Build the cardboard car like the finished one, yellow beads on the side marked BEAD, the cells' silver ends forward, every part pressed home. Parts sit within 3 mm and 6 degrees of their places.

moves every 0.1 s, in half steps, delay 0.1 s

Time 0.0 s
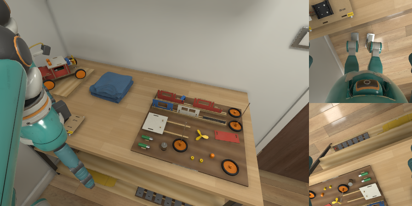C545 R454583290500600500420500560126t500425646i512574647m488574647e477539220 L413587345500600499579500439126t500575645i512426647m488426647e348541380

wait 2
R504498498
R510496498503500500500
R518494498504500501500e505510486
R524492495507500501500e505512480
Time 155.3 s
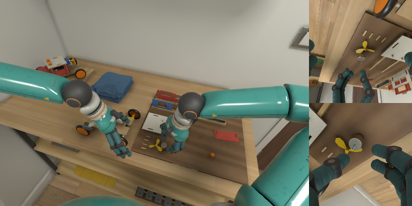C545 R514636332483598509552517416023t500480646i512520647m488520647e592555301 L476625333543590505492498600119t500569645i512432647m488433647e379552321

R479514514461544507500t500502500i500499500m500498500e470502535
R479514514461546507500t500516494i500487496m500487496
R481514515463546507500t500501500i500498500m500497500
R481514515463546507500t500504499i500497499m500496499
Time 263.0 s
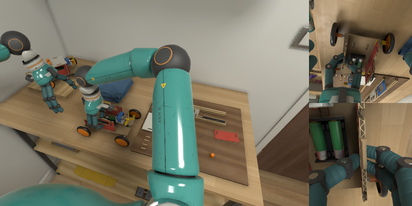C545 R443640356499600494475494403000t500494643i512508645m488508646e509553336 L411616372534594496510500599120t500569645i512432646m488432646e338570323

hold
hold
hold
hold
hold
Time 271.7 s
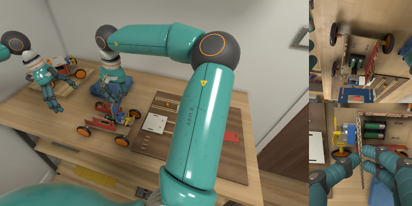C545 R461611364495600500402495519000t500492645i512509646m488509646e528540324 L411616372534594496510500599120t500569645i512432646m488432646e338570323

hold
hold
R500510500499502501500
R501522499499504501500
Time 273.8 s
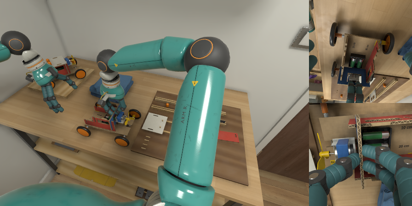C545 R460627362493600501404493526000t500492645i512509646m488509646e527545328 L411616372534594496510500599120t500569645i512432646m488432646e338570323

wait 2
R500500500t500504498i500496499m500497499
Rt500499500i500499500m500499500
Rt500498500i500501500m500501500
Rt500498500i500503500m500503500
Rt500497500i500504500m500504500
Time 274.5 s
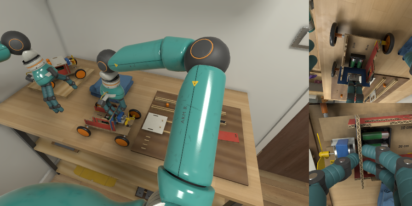C545 R460627362493600501404493526002t500490645i512509647m488510646e527545328 L411616372534594496510500599120t500569645i512432646m488432646e338570323

Rt500497500i500504500m500504500
Rt500496500m500502500
hold
Ri500501500
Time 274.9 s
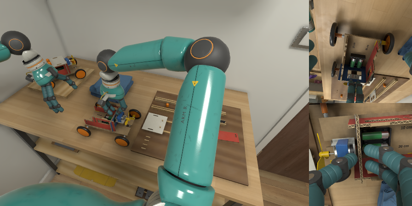C545 R460627362493600501404493526010t500487645i512513647m488514646e527545328 L411616372534594496510500599120t500569645i512432646m488432646e338570323

hold
R500492500499500499500
R497476500498500496500
R492474503498500490500t500491500i500508500m500509500
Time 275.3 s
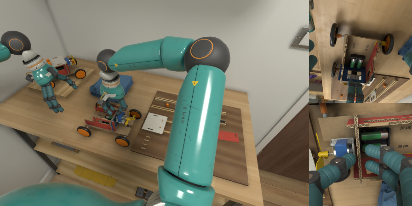C545 R460627362494600500404494526012t500485645i512514647m488514646e527545328 L411616372534594496510500599120t500569645i512432646m488432646e338570323

R483490506495500482500t500487500i500512500m500513500
R479504508493500475500
R479508508493500472500
R479506508492500473500i500503500
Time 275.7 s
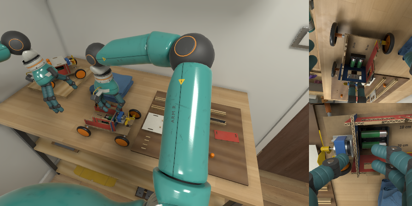C545 R457624363506600497404507526033t500474645i512524647m488524646e517544330 L411616372534594496510500599120t500569645i512432646m488432646e338570323

R478506507493500475500
R483506506495500479500
hold
R500500500
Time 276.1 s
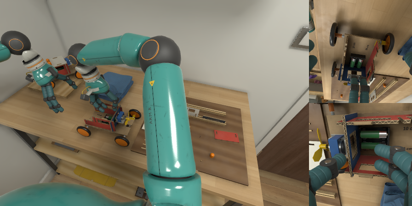C545 R453625365525597492407526525037t500472645i512526647m488526646e501547332 L411616372534594496510500599120t500569645i512432646m488432646e338570323

hold
hold
hold
R500516500
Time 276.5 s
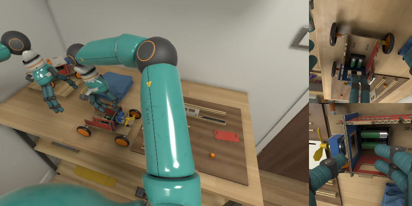C545 R454625365525596492407527525037t500472645i512527647m488526646e500547332 L411616372534594496510500599120t500569645i512432646m488432646e338570323

R500530500
R500532500
R500524500
R500514500
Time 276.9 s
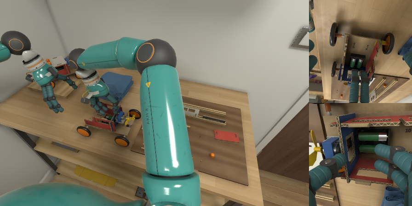C545 R454630365525596492407527525037t500472645i512527647m488526646e500549333 L411616372534594496510500599120t500569645i512432646m488432646e338570323

R500506500
R500482500t500501501
R500458500
R500462500
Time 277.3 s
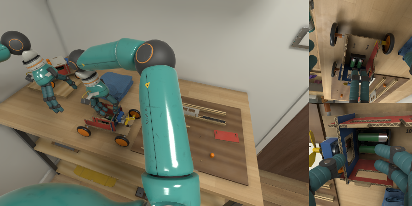C545 R453629365526596492407527525038t500472645i512527647m488526646e500549333 L411617372534594496510500599120t500569645i512432646m488432646e338570323

R500484500
hold
hold
R548482504499484504500t500505500i500496500m500497501
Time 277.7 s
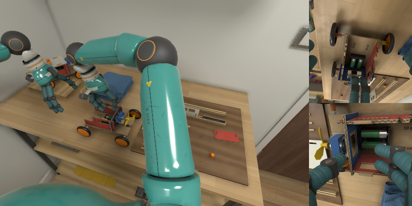C545 R453624365525596492407527525037t500472646i512527647m488526646e500547332 L411616372534594496510500599120t500569645i512432646m488432646e338570323

R595466506496466507500t500506500i500495500m500490501e598470482
R619468507495458509500t500506499i500495500m500490500
R619482507495456509500t500506500i500495500m500494500
R618492508495454509500i500495500m500497500
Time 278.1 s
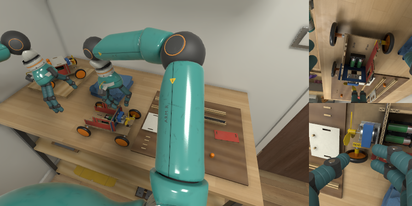C545 R470619366522597495403522505026t500478646i512522647m488519647e517543329 L411616372534594496510500599120t500569645i512432646m488432646e338570323

R621496508495454509500t500503499i500497499m500497499
R621498508495456509500t500512495i500491497m500490496
R621500508495456509500t500501500i500498500m500500499e597522457
R621500508496454507500m500503501e587524453
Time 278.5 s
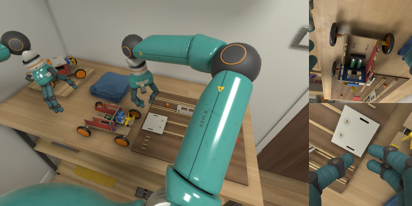C545 R495617368516599498405514471013t500485644i512517646m488514646e543546322 L411616372534594496510500599120t500569645i512432646m488432646e338570323

R619500510496454507500t500495502e580528452
R621500508495454509500m500502501e572532455
R621500508495454509500e562532457
R621500508496454507500e551530460
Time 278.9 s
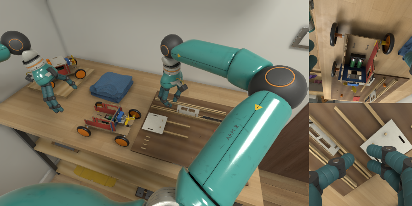C545 R521617370509600499420506441016t500483645i512516646m488516646e561552311 L411616372534594496510500599120t500569645i512432646m488432646e338570323

R619502510496454507500
R619508510495456509500
R616520510495456509500
R606544509496458507500
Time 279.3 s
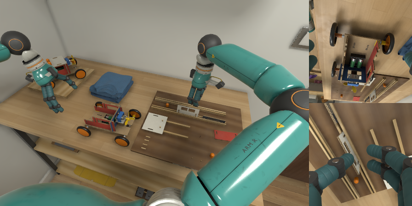C545 R547618372503600497443499418016t500483645i512516646m488516646e571559303 L411616372534594496510500599120t500569645i512432646m488432646e338570323

R594566508497464506500
R578586507497470503500e507528507
R561592505499476501500e503524511
R533560503499486501500
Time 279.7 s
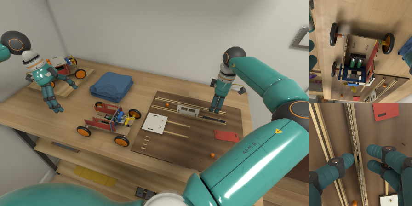C545 R568631374498600494467494406017t500483645i512516646m488516646e574565303 L411616372534594496510500599120t500569645i512432646m488432646e338570323

R510520501
hold
hold
R500500500
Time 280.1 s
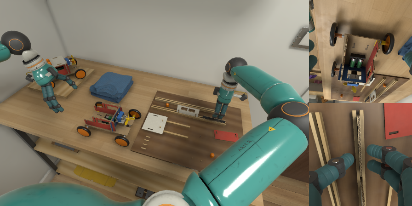C545 R572639374498600493473493404017t500483645i512516646m488516646e574568304 L411616372534594496510500599120t500569645i512432646m488432646e338570323

hold
R499512499t500502500i500499500m500499500
R497532500t500506498i500496499m500496499
R497542500t500502499i500498499m500498499
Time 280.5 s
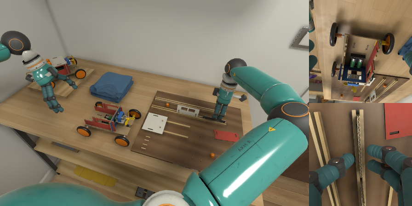C545 R572641374498600493473493404015t500484645i512516646m488516646e574568304 L411616372534594496510500599120t500569645i512432646m488432646e338570323

R497534500t500499500i500501500m500501500
R499520501t500497501i500502501m500502501
Rt500498501
hold
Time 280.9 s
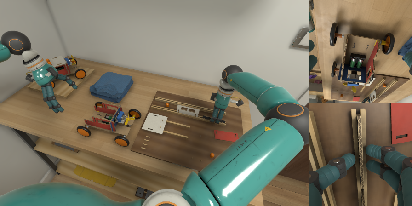C545 R572647374498600493473493404014t500484645i512515646m488516646e574570305 L411616372534594496510500599120t500569645i512432646m488432646e338570323

Rt500503500i500496500m500496500
Rt500504500i500495500m500495500
Rt500504500i500495500m500495500
Rt500504500i500495500m500495500
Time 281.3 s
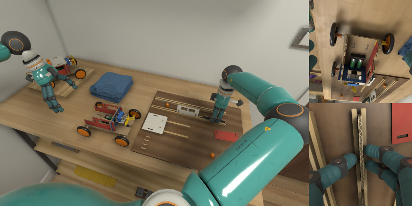C545 R572647374498600493473493404009t500487645i512512647m488512647e574570306 L411616372534594496510500599120t500569645i512432646m488432646e338570323

Rt500504500i500495500m500495500
Rt500504500i500495500m500495500
Ri500499500m500497500
Rt500505497i500495497m500495497
Rt500511494i500490495m500491495
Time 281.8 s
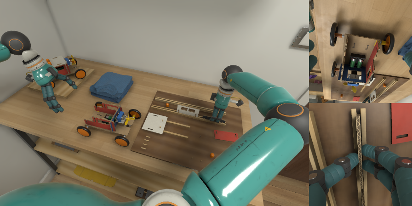C545 R572647374498600493473493404001t500490646i512509647m488508647e574570306 L411616372534594496510500599120t500569645i512432646m488432646e338570323

Rt500516491i500487493m500487493
Rt500515492
R500496500 L500502500500500497500
R500474500t500514493i500488495 L500514497498500485500
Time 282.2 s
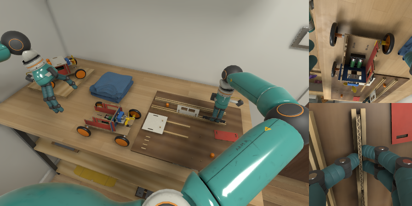C545 R572647374498600493473493404000t500492644i512507646m488507646e574570306 L411616372534594496510500599120t500569645i512432646m488432646e338570323

R500448500m500488495 L500524494498498473500
R500424500 L501530493496498466500
R500406500 L501528493496498469500
R493394502500498500500 L500518497496498480500
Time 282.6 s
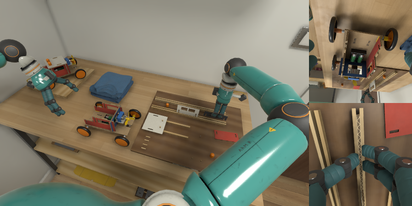C545 R572637374498600493473493404000t500492644i512507646m488507646e574567304 L412621371549587495509500600120t500569645i512432646m488432646e332575319

R480390501500494500500e486464498
R450402498500484500500
R421424497500474500500
R395458498500466500500
